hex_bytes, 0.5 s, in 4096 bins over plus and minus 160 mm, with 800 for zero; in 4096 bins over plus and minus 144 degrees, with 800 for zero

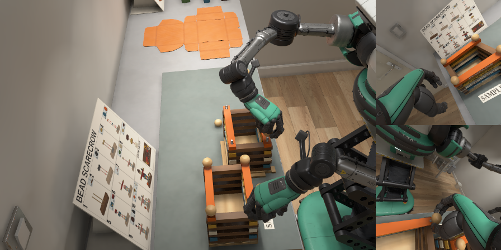R 162 855 891, 1 100 0, 83 0 -55, 22, tips 15 27 124, 24 65 125, 6 64 125, -10 43 56, -22 42 51. L 117 836 585, 0 100 1, 100 0 2, 44, tips 15 -17 125, 24 -76 125, 6 -77 125, -10 -40 66, -22 -39 59. Base. Camera 1886, -6 67 74, 100 10 0

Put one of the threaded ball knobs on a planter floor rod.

7FA802844800800800EC48008008008008008008008008008008008008008008008008008008008008008A2800800800800800800800800800800800800800800800800800800
